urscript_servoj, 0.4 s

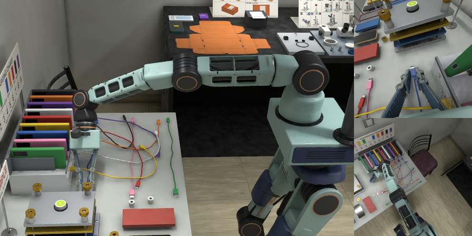R joints 2 87 -22 34 63 77 60, 704 77 24, 0 62 -78, 100 0 0, 15. Torso joints 419. Base. Camera 532 1285 1041, -8 -84 -53, -100 7 4
servoj([0.0331, 1.5165, -0.3812, 0.5958, 1.0967, 1.3467, 1.0514])
rq_move(227)
set_torso([0.419])
set_base([0.000, 0.000, 0.0000])

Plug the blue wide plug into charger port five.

servoj([-0.0426, 1.2016, -0.4159, 1.0746, 1.1420, 1.3345, 0.8784])
rq_move(255)
